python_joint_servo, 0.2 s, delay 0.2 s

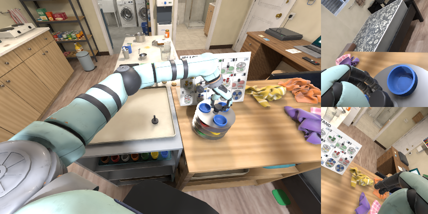R joints 15 138 13 92 156 -85 41, 392 -367 530, 0 0 -100, 100 0 0, 81, tips 13 -10 103, 18 89 104, 3 89 105. L joints 85 25 -67 66 124 -71 -18, 517 -70 178, 0 0 -100, 0 100 0, 27, tips 14 -19 104, 21 -59 105, 4 -59 104. Torso joints 309. Base. Head 22 45. Camera 98 29 577, 61 26 -74, 37 -93 -2
right.servo_j([0.264, 2.410, 0.228, 1.609, 2.725, -1.491, 0.717])
right.gripper.move(0.081)
right.move_thumb(0.013, -0.010, 0.103)
right.move_index(0.018, 0.089, 0.104)
right.move_middle(0.003, 0.089, 0.105)
left.servo_j([1.475, 0.431, -1.176, 1.159, 2.164, -1.246, -0.321])
left.gripper.move(0.027)
left.move_thumb(0.014, -0.019, 0.104)
left.move_index(0.021, -0.059, 0.105)
left.move_middle(0.004, -0.059, 0.104)
torso.move(0.309)
base.move(0.000, 0.000, 0.000)
head.move(0.378, 0.782)

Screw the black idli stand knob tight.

right.servo_j([0.266, 2.410, 0.227, 1.610, 2.725, -1.492, 0.718])
left.servo_j([1.477, 0.447, -1.188, 1.191, 2.132, -1.213, -0.268])
left.gripper.move(0.032)
left.move_thumb(0.016, -0.016, 0.104)
left.move_index(0.021, -0.062, 0.105)
left.move_middle(0.004, -0.062, 0.105)
